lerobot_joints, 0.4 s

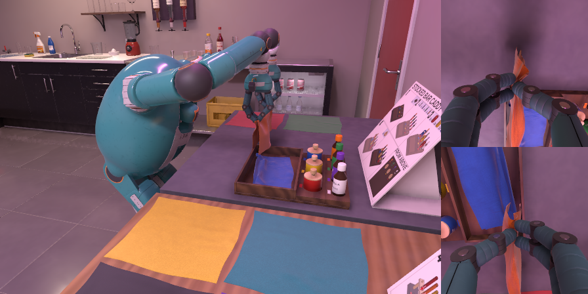R joints 119 64 -63 108 107 -102 -105, 459 -131 173, 0 0 -100, -100 1 0, 0, tips 0 -6 143, 12 8 145, -12 7 144. L joints 125 53 -68 103 -73 100 81, 457 59 173, 1 0 -100, 100 1 1, 0, tips 0 6 143, 12 -7 145, -12 -8 146. Torso joints 378. Base. Camera 665 -1117 485, -30 87 -38, 95 32 -2
{"right_j1.pos": 119.3, "right_j2.pos": 63.9, "right_j3.pos": -63.2, "right_j4.pos": 108.4, "right_j5.pos": 107.0, "right_j6.pos": -101.9, "right_j7.pos": -105.0, "right_grip.pos": 0, "right_thumb_x.pos": 0.0, "right_thumb_y.pos": -6.3, "right_thumb_z.pos": 142.5, "right_index_x.pos": 11.5, "right_index_y.pos": 8.0, "right_index_z.pos": 145.2, "right_middle_x.pos": -11.5, "right_middle_y.pos": 6.9, "right_middle_z.pos": 144.4, "left_j1.pos": 124.9, "left_j2.pos": 52.9, "left_j3.pos": -67.8, "left_j4.pos": 103.2, "left_j5.pos": -73.1, "left_j6.pos": 99.5, "left_j7.pos": 81.0, "left_grip.pos": 0, "left_thumb_x.pos": 0.0, "left_thumb_y.pos": 5.9, "left_thumb_z.pos": 142.9, "left_index_x.pos": 11.5, "left_index_y.pos": -6.6, "left_index_z.pos": 145.2, "left_middle_x.pos": -11.5, "left_middle_y.pos": -7.6, "left_middle_z.pos": 145.9, "t1.pos": 378.4, "forward.pos": 0.0, "left.pos": 0.0, "turn_left.pos": 0.0}

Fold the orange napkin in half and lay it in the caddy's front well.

{"right_j1.pos": 114.6, "right_j2.pos": 77.3, "right_j3.pos": -59.2, "right_j4.pos": 120.0, "right_j5.pos": 110.0, "right_j6.pos": -101.4, "right_j7.pos": -107.0, "right_grip.pos": 0, "right_thumb_x.pos": 0.0, "right_thumb_y.pos": 5.9, "right_thumb_z.pos": 136.3, "right_index_x.pos": 11.5, "right_index_y.pos": -2.5, "right_index_z.pos": 140.9, "right_middle_x.pos": -11.5, "right_middle_y.pos": -2.8, "right_middle_z.pos": 140.1, "left_j1.pos": 127.6, "left_j2.pos": 43.2, "left_j3.pos": -68.2, "left_j4.pos": 103.7, "left_j5.pos": -72.5, "left_j6.pos": 97.5, "left_j7.pos": 91.3, "left_grip.pos": 0, "left_thumb_x.pos": 0.0, "left_thumb_y.pos": -7.0, "left_thumb_z.pos": 136.1, "left_index_x.pos": 11.5, "left_index_y.pos": 4.3, "left_index_z.pos": 140.2, "left_middle_x.pos": -11.5, "left_middle_y.pos": 4.8, "left_middle_z.pos": 140.4, "t1.pos": 378.5, "forward.pos": 0.1, "left.pos": 0.0, "turn_left.pos": 0.0}
